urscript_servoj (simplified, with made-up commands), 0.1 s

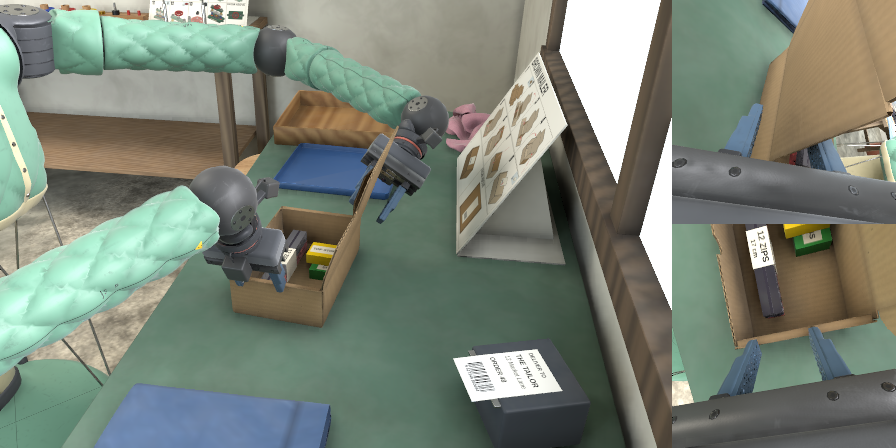R joints 73 50 -72 112 94 -74 -31, 733 -128 79, 1 45 -89, 100 -1 1, 54. L joints 81 38 -85 80 143 -70 -44, 859 73 117, -31 -83 -47, -85 2 53, 47. Torso joints 541. Base. Camera 1055 -878 650, -22 83 -51, 97 25 -1
right: servoj([1.2659, 0.8738, -1.2564, 1.9500, 1.6405, -1.2956, -0.5459])
right: rq_move(130)
left: servoj([1.4167, 0.6641, -1.4780, 1.4031, 2.4978, -1.2275, -0.7743])
left: rq_move(147)
set_torso([0.541])
set_base([0.000, 0.000, 0.0000])

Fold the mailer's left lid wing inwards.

right: servoj([1.2623, 0.8692, -1.2659, 1.9477, 1.6291, -1.2980, -0.5443])
right: rq_move(129)
left: servoj([1.4187, 0.6643, -1.4783, 1.4032, 2.4978, -1.2277, -0.7704])
set_base([0.000, 0.000, 0.0001])
